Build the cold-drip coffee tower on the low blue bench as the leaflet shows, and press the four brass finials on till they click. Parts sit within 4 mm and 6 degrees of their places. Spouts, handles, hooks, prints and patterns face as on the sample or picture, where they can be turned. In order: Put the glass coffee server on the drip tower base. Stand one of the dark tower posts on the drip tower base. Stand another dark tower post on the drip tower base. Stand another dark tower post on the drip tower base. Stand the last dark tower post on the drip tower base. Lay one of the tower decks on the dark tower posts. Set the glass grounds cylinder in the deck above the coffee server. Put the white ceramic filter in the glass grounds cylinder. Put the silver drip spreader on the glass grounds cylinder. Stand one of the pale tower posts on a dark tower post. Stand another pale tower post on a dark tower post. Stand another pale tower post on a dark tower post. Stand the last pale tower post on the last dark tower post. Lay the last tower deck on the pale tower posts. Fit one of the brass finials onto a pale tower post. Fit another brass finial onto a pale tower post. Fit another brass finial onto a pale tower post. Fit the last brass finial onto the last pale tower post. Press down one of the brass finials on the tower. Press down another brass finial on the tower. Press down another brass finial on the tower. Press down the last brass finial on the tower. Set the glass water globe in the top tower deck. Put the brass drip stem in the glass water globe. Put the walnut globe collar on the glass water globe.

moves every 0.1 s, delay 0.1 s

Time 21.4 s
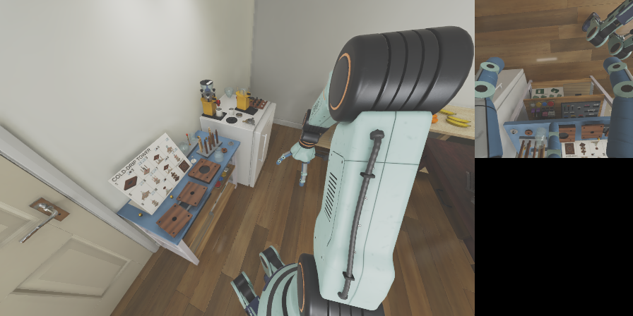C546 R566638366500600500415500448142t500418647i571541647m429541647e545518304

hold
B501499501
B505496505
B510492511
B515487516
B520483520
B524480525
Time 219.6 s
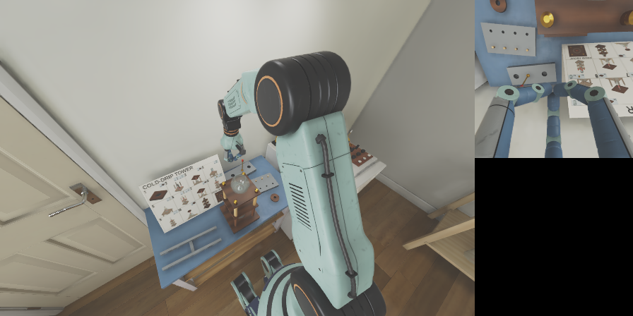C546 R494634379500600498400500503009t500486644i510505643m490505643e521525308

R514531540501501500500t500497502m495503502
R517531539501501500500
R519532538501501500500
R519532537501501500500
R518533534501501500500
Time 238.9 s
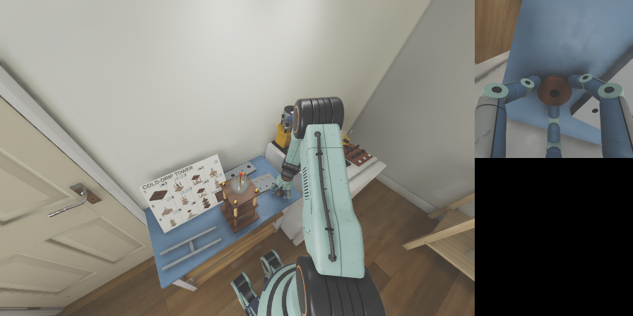C546 R562698370500600500456500590043t500471646i527515646m474515646e549555339

Rm523488489
Ri477487489
hold
R499497500
R499486500
R499472500500499500500
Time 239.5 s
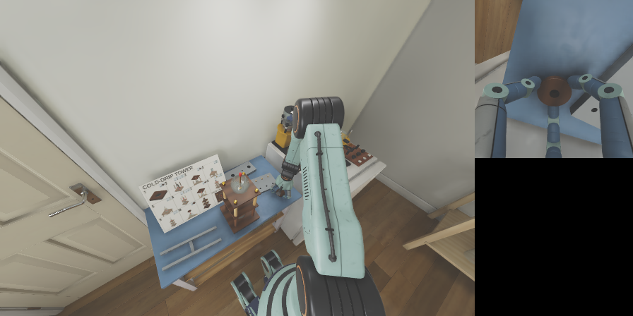C546 R561697370500600500456500590043t500472646i526515646m474514646e549554339

R497459500500498500500
R493452500500497500500
R488448500500497500500
R484450499499497500500
R479451500499497500500
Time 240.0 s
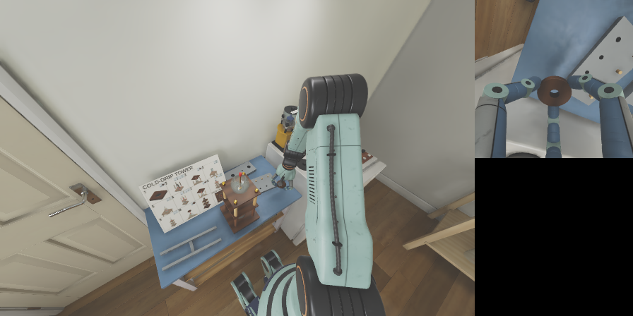C546 R557672370500600500452500588042t500472646i526515646m474514646e546538327

R474454499500497500500
R469457499500497500500
R465460499499497500500
R463462497499497501500
R462463494500497501500
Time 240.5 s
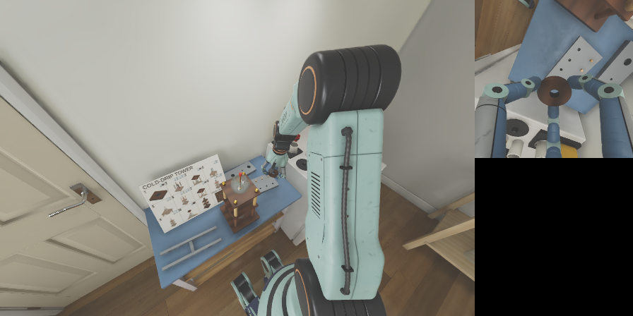C546 R541648370500600500447500585042t500472646i526515646m474514646e538524311

R464464491500497500500
R464462488499497500500
R467463484499497501500
R469463480500497501500m524489489
R472463476500497500500
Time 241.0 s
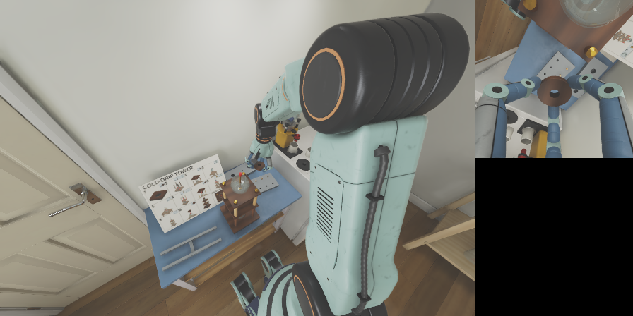C546 R522628363500600500442500582042t500472646i526515646m474514646e532515295

R473463473499497500500
R474465471499497501500
R475466470499497501500
R477471471499497500500
R479479475499497500500
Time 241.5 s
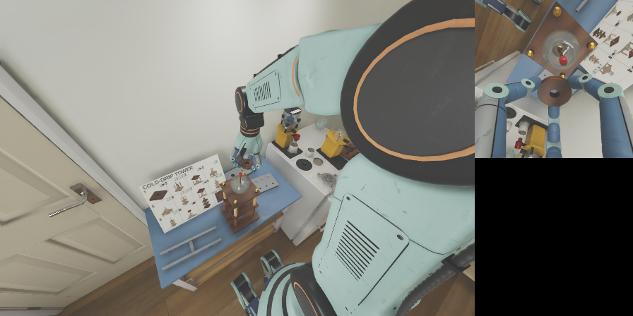C546 R508609348500600500438500578042t500472646i526515646m474515646e534508276

R485493483
R492503491
R497505497
hold
hold
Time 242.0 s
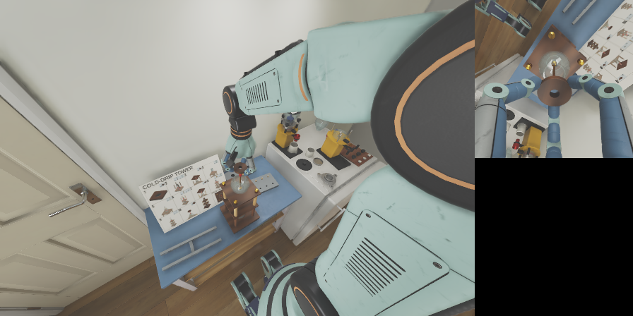C546 R502606341500600499436501577042t500472646i526515646m474515646e536507270

R500501500
R501507500502499500500
R501513499
R501513499502500500500
R500511500
R500512500
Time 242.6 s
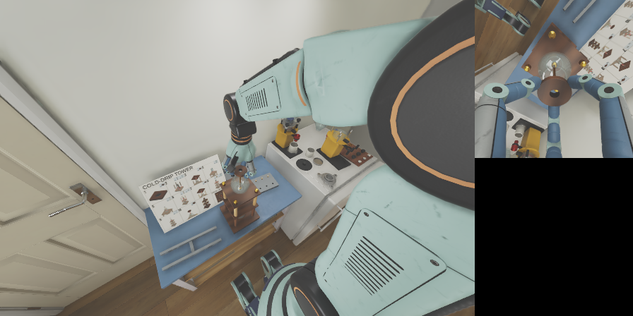C546 R502611341500600502436499576042t500472646i526515646m474515646e536507271

R499515501
R499516500
R500515500
R500511500
R500508500
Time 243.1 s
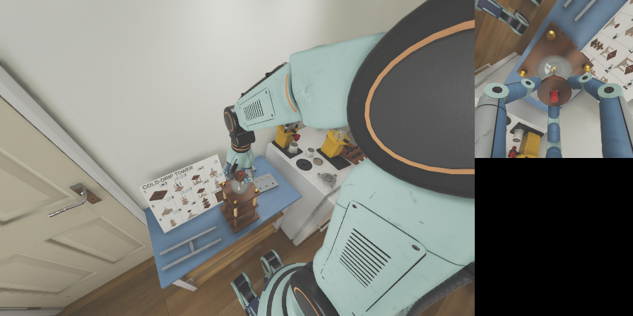C546 R502618341500600502436499577042t500472646i526515646m474515646e534508275

R500505500
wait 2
Rt500509497i488494496m512494496
Rt500499500i499500500m501500500
Rt500498500i502501500m498501500
Rt500496500i503502500m497502500
Rt500491500i507504500m493504500
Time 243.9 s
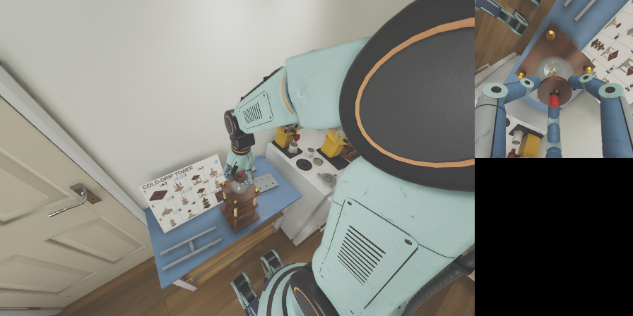C546 R502620341500600502436498577046t500470646i528516646m473516646e534508276

Rt500491500i507504500m493504500
Ri504502500m495503500
Rm498501500
hold
hold
R500489500t500500501
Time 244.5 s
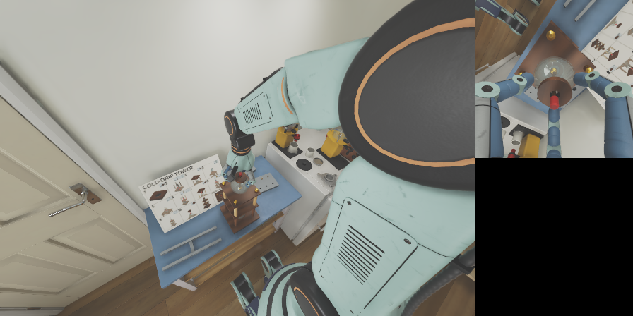C546 R502621341500600502436498577063t500460646i534520646m466520646e534508276

R500477500
R500470499
R501467498
R505464492
R508461485
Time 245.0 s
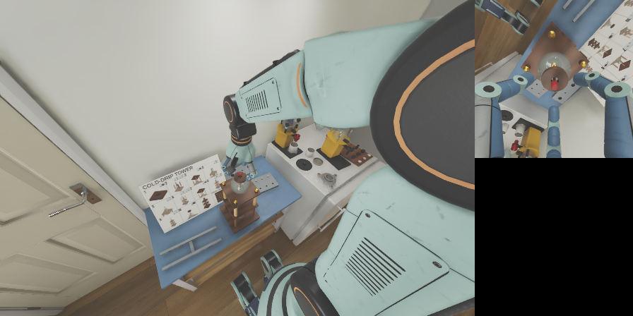C546 R502609341500600502436498576063t500460647i534520646m466520646e537507270

R510460480
R512461478
R511467479
R510473480
R508486485
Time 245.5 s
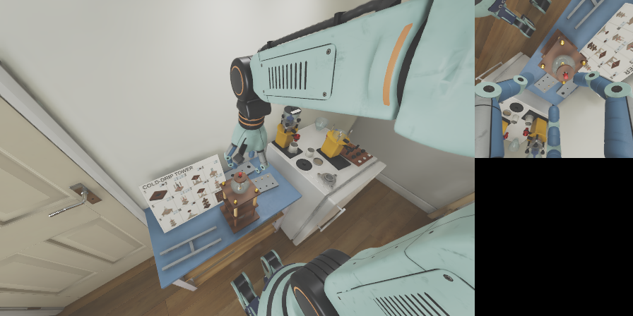C546 R508588331499600502435498576063t500460647i534520646m466520646e545505253

R505497491
R502501496
hold
hold
hold
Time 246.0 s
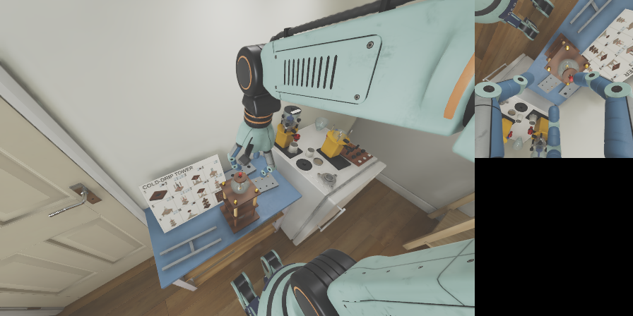C546 R510584326500600502435498576063t500460647i534520646m466520646e547506247

hold
hold
hold
hold
hold
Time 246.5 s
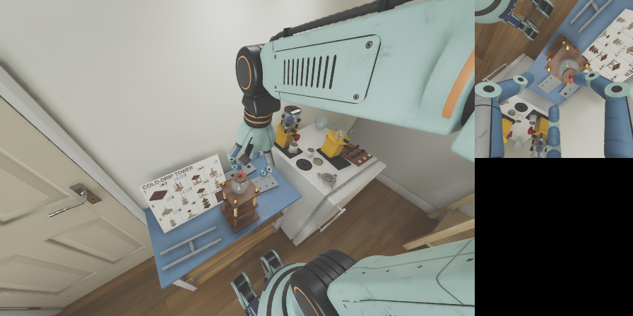C546 R510584326500600502435498576063t500460647i534520646m466520646e547506248

hold
hold
hold
hold
hold
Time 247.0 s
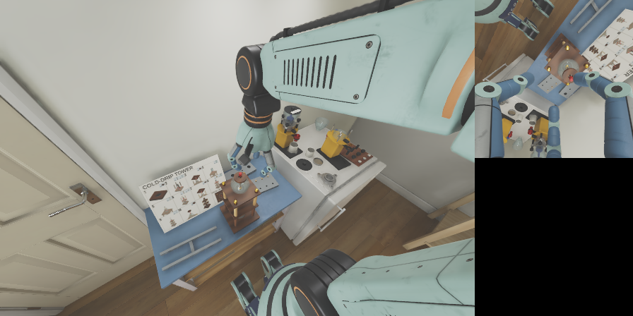C546 R510584326500600502435498576063t500460647i534520646m466520646e547506248

done
